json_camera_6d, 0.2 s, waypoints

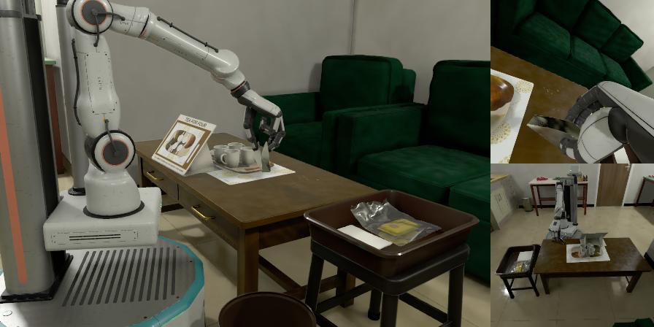R 58 -62 1467, -1 96 28, 98 -4 19, 25, tips 22 43 176, 33 90 178, 9 89 179, -14 60 80, -31 60 72. Base. Camera 490, 1 -96 -27
{"arm": {"position": [0.058, -0.062, 1.467], "rotation": [-0.194, -0.275, 0.942, 0.981, -0.043, 0.189], "gripper": 0.025, "thumb": [0.022, 0.043, 0.176], "index": [0.033, 0.090, 0.178], "middle": [0.009, 0.089, 0.179], "ring": [-0.014, 0.060, 0.080], "little": [-0.031, 0.060, 0.072]}, "base": [0.000, 0.000, 0.000]}

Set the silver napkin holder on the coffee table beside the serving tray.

{"arm": {"position": [0.068, -0.063, 1.486], "rotation": [-0.003, -0.279, 0.960, 1.000, 0.001, 0.003], "gripper": 0.010, "thumb": [0.022, 0.054, 0.174], "index": [0.033, 0.087, 0.177], "middle": [0.009, 0.082, 0.176], "ring": [-0.014, 0.061, 0.080], "little": [-0.030, 0.060, 0.072]}, "base": [0.000, 0.000, 0.000]}
